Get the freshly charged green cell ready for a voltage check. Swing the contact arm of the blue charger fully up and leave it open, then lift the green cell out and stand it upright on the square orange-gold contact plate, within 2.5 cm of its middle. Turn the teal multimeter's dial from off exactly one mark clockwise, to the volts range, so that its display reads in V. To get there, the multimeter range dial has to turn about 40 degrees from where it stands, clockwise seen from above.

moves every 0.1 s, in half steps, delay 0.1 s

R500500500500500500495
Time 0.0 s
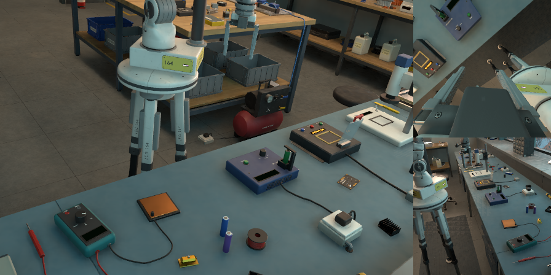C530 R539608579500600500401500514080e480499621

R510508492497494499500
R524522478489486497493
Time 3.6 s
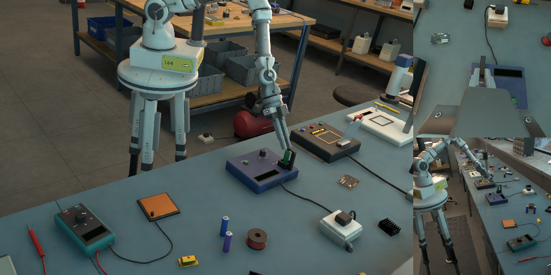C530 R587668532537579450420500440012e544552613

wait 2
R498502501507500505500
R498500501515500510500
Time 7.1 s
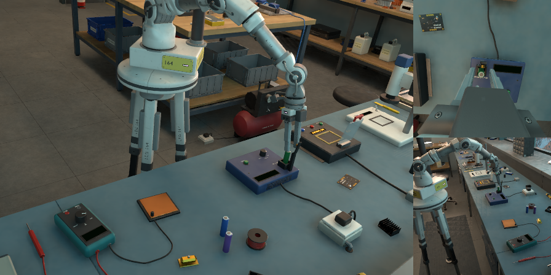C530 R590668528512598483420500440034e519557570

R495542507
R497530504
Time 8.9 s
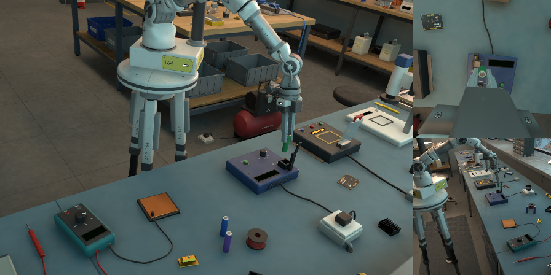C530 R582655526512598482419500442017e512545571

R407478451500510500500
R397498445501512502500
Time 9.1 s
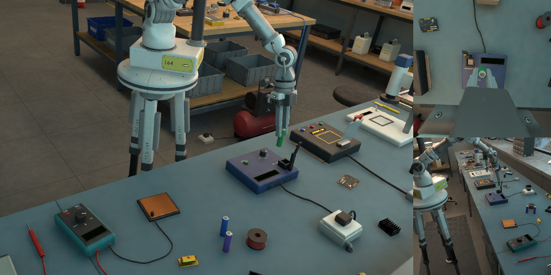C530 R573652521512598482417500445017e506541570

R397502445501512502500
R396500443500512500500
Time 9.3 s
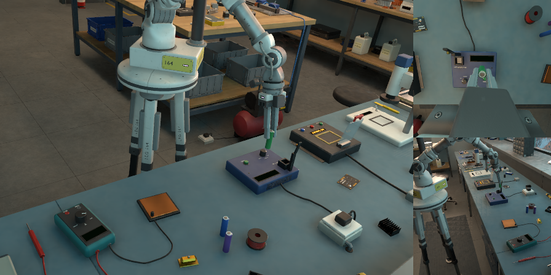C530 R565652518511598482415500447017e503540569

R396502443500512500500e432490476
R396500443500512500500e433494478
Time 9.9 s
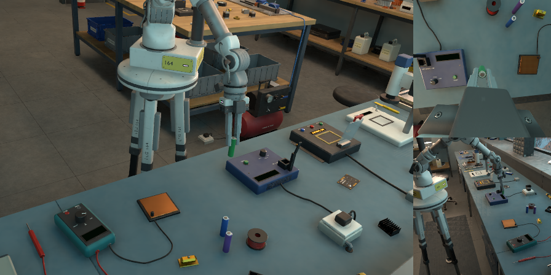C530 R531652499509598481409500460017e481538562

R397502445500512500500
R396502443500512500500
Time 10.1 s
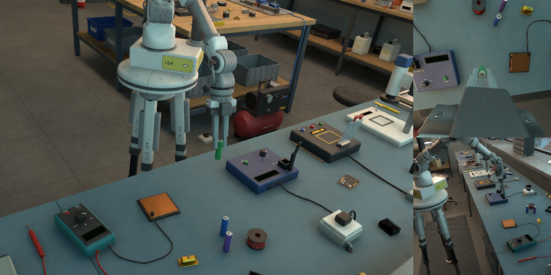C530 R523652495508598481407500463017e478538562

R396506443500512500500
R398518444500512500500
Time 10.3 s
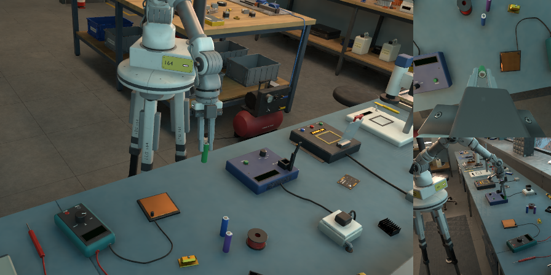C530 R510653488507598480405500468017e470540559

R403532448498512501500
R410552453498512501500
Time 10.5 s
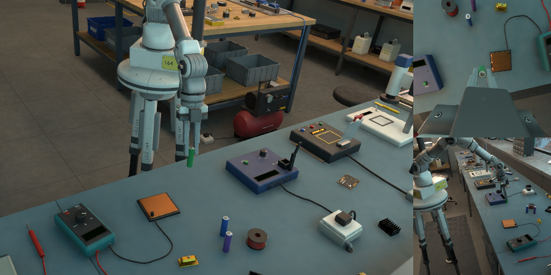C530 R502655484507598480404501470017e467541558

R420566458500512500500
R436576467500510500500
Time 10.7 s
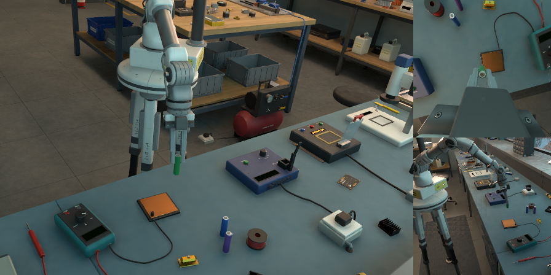C530 R494660480505598480403500474017e463545556

R454574475500508500500
R476560486498506501500
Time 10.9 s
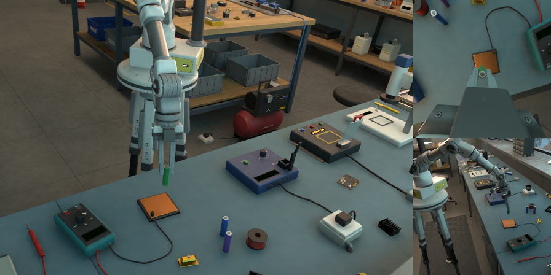C530 R488668476505598480403500478017e460552553

R485542490
R494522497498502501500
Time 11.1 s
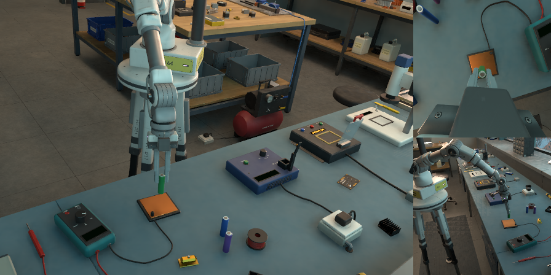C530 R485674475504598479402500480017e460558550

hold
hold
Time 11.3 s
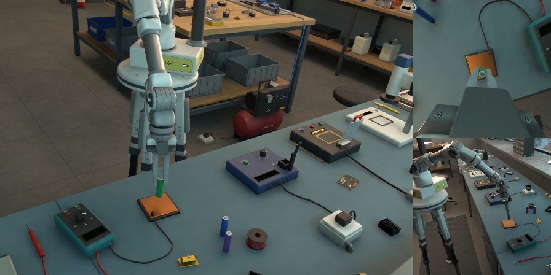C530 R485676475504598479402500480017e460559550

hold
hold
R501516497
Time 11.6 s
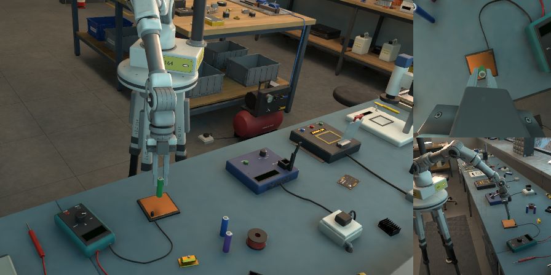C530 R485675475504598479402500480017e460559550

R500532496
R499540498
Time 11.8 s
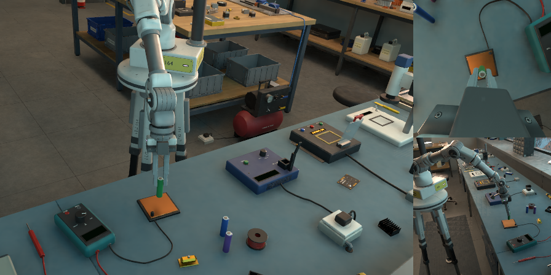C530 R485677475504598479402500480017e461561549

R499532498
R499522498
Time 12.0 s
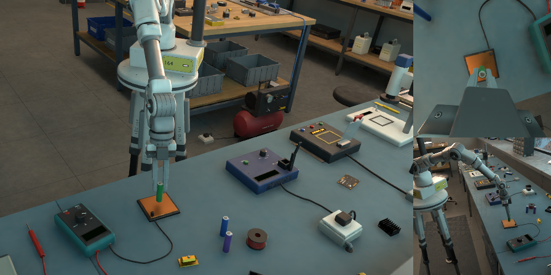C530 R485680474504598479402500480017e461563549

R499514498
R499506498
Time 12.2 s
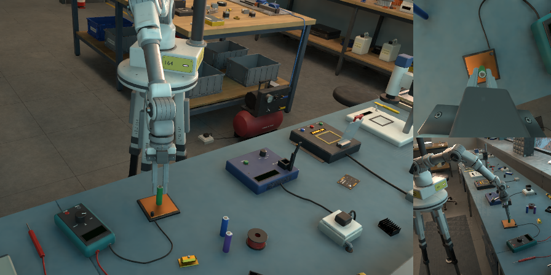C530 R485683474504598479402500480017e461565549

hold
hold
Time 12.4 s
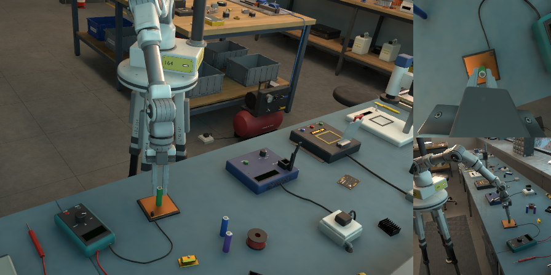C530 R485683474504598479402500480017e461565548

R498502501502500499515
hold
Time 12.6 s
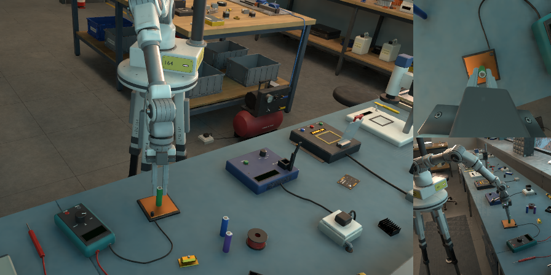C530 R485683474504598479402500480017e461566548

hold
hold
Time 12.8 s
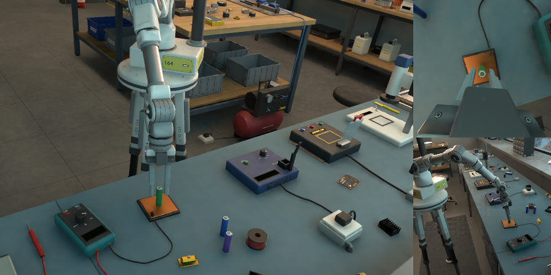C530 R484684474504598480402500480032e461566548

hold
hold
R500478500e493484504
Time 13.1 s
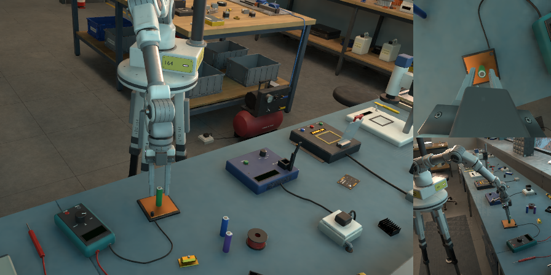C530 R484684474504598480402500480032e461566548

R500450500498500501504e488462511
R501418497496500500500e489440517
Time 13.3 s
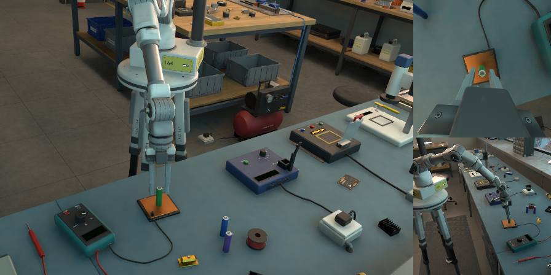C530 R484681474504598480402500480032e460565548

R495408496495500498500
R462430485495500498500
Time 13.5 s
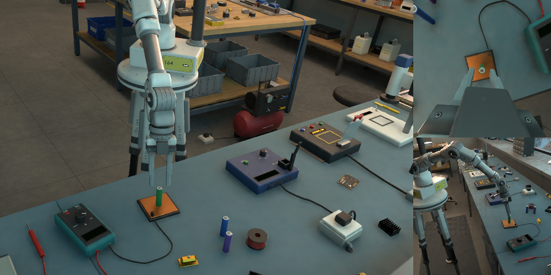C530 R484670474504597477402500480036e458556551

R424466473493500499504
R400490464492500498500
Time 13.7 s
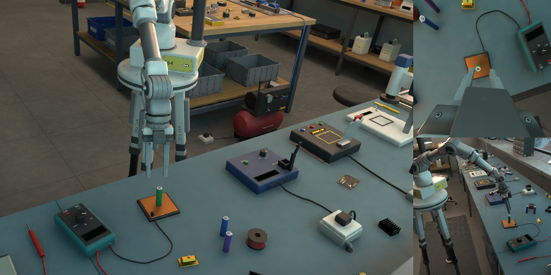C530 R480666472505597476402500480040e457554552

R394494460492500498500
R392496461492500498500
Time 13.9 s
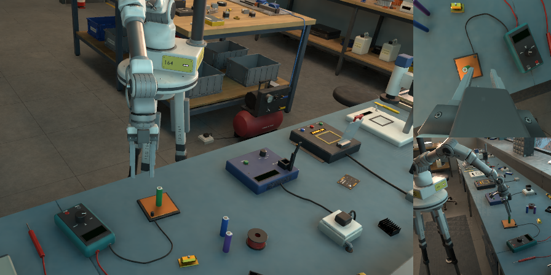C530 R467665467506596472402500480040e447555553

R394496460492500498505
R392496461490500499500
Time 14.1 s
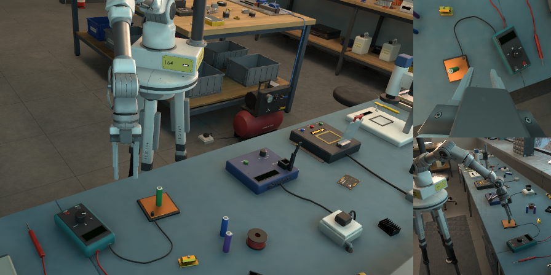C530 R459665465506595471402500480045e444556553

R395496462490500499500
R406504463490500499500
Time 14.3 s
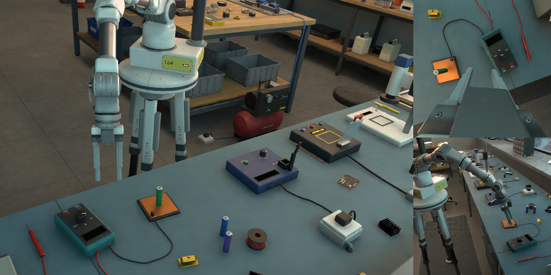C530 R445665460507594467402500480045e435561555

R422510463490500499503
R451522470492500498500
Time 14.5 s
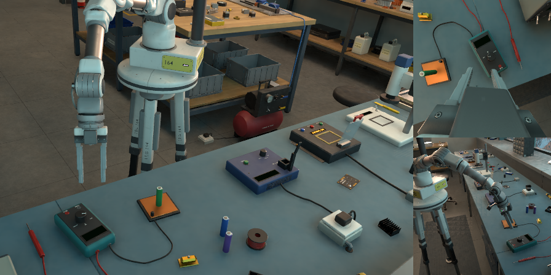C530 R437665456507593464402500480048e431566555

R476524477492500498500
R493518488
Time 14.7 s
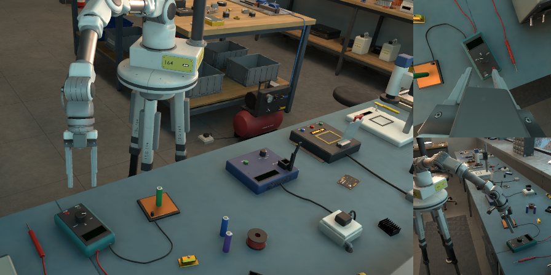C530 R434667454508592462402501480048e430569555

hold
R502500499498500501500
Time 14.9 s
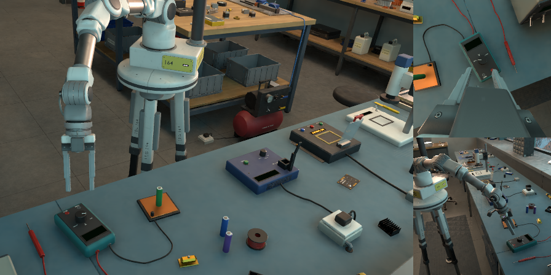C530 R434669453509592461402501480048e429571554

hold
hold
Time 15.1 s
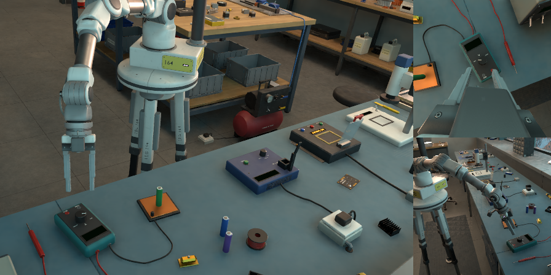C530 R434669453508591460402500480048e429571554

hold
R501514490495500498500
R505530479490500499500
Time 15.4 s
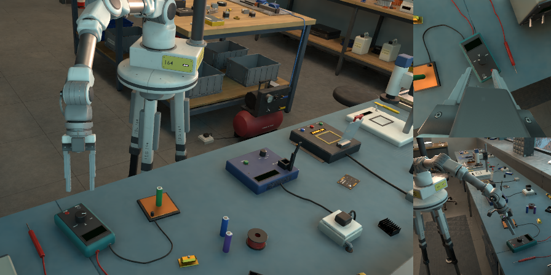C530 R434669453508591460402500480048e429572554

R506548469486500496500
R507556467485500497500
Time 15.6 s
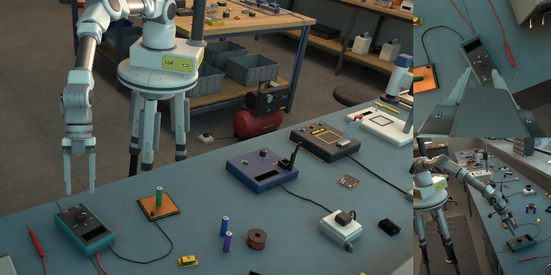C530 R434673451509590456402500480048e429577553

R504554470485502497500
R504544477485502497500
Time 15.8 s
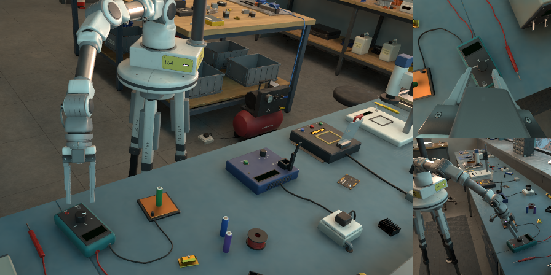C530 R435677448510588453402500480048e429580553

R503530485487500498500
R500522491
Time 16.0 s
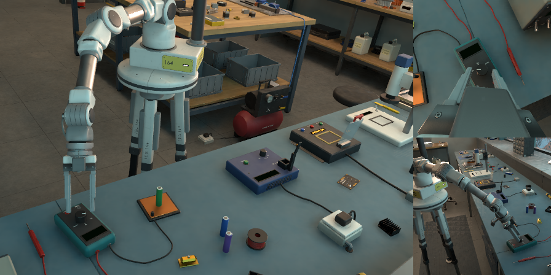C530 R436681445510585448402500481048e430585553

R502510495496500500500
hold
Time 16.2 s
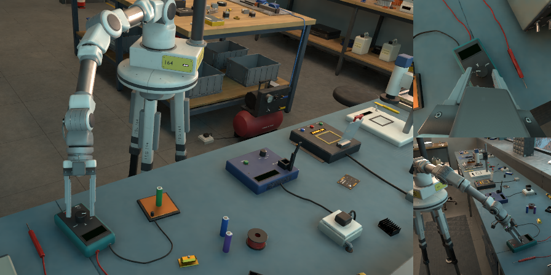C530 R435684444511583446402500480048e429588553

hold
R498498501500500500460
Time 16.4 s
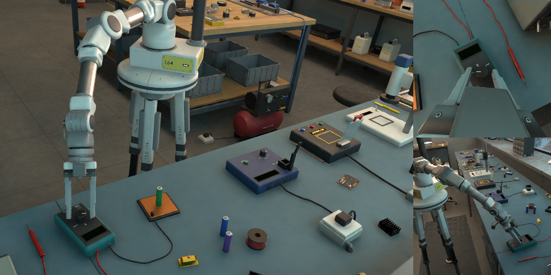C530 R436684444511583445402500480048e429588553

R498500501500500500460
R500500500500500500460
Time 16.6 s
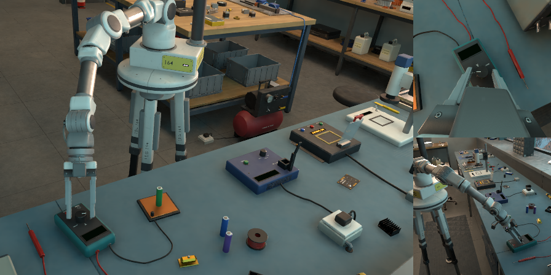C530 R436684444511583445402500480041e429588553

hold
hold
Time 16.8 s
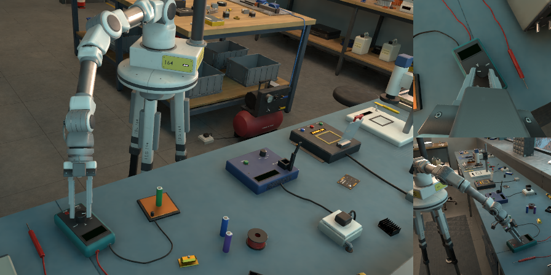C530 R436684444511583445402500480029e429588553

hold
R499502498500508500500
R499504498500518500500
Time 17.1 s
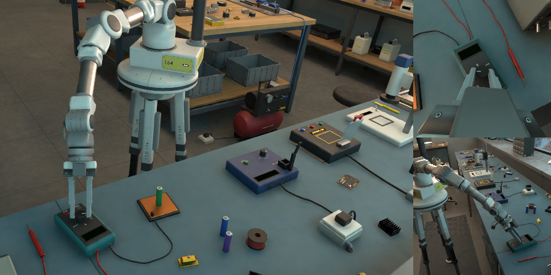C530 R436684444511583445402500481029e429588553

R500506500500528500500
R500506500502534499500
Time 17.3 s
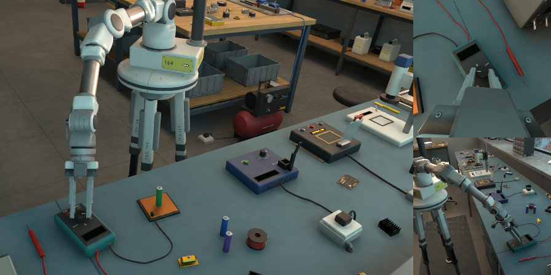C530 R436684444507583444401500488029e431586552

R500506500502538499500
R498508501503540501500
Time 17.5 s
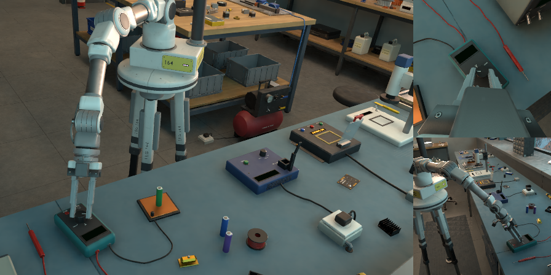C530 R436684444500583444400500500029e436583550

R498508501501540502500
R498508501501540502500
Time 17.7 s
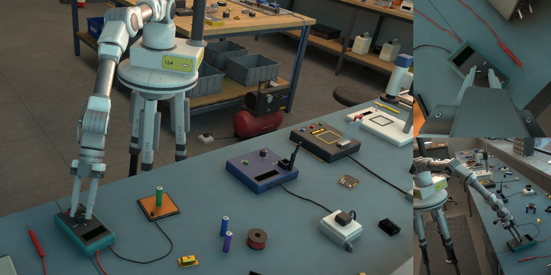C530 R435684444490583445402500518029e448580547

R498508501500540500500
R496508502502540499500
